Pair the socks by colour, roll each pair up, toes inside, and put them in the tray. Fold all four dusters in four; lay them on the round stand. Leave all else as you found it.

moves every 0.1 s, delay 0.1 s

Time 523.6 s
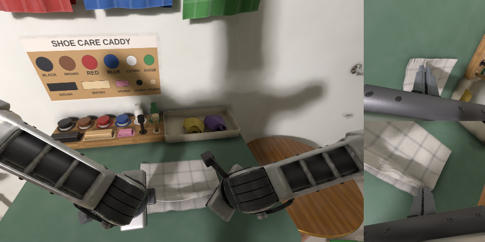C537 R523614319494587549563466570002e595547301 L472614315494587549490451587002e419520293 E490537

R501508493498500500500 L500508495
R501506494 L500507495499500499500
R501504496499499500500 L500505496
R501502498 L500503498499500500500
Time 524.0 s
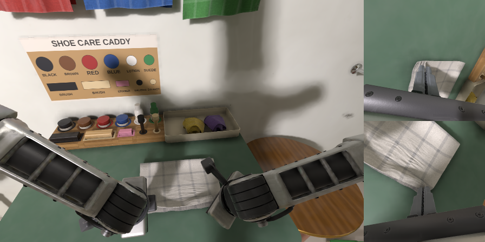C537 R524616316494588547563467570002e595548301 L472617313495588547490453587002e419522294 E490537

hold
hold
hold
hold
R500499499500501500516 L500499498500500500516
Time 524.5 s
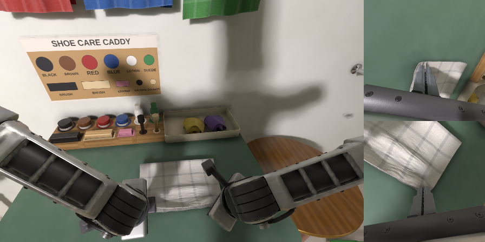C537 R524617316494588546562467571002e596548300 L472617313495588547489453588002e419523294 E490537

R501497498 L500497497
R501496498 L499495497
R501496498 L499496497
L500498498
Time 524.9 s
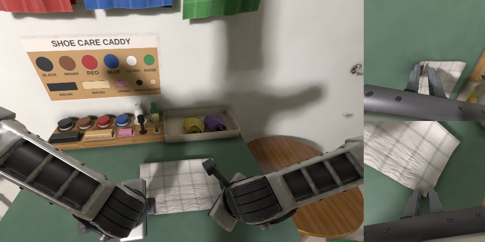C537 R524616315494588546563467570018e596548300 L471616311495588547490453588018e419522294 E490537

hold
hold
hold
R502496499499500499500 L499497498498500500500
R503493497498500499500 L497493496497500500500
